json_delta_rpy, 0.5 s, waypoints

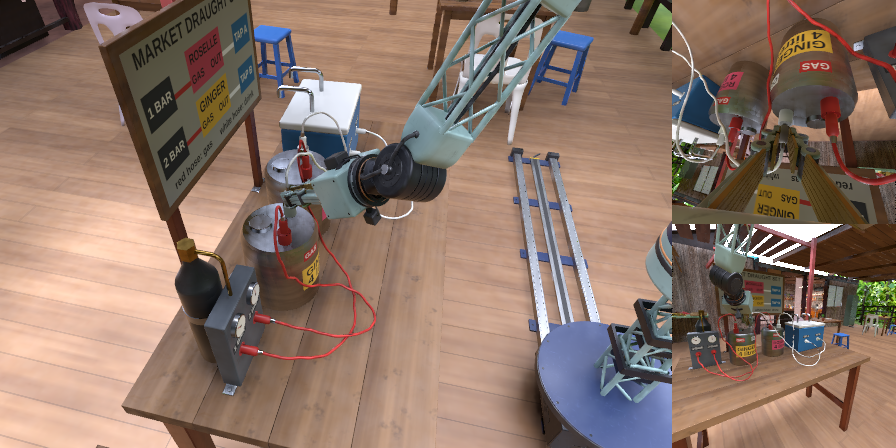R 1017 193 263, 70 -41 -58, 50 87 0, 15. Camera 774 882 851, 16 -72 -68, -98 -22 1

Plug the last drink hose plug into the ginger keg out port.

{"arm": {"position": {"x": -0.9, "y": -0.2, "z": -15.1}, "rotation": {"roll": 0.6, "pitch": 1.5, "yaw": 0.0}, "grip": 0.00}}
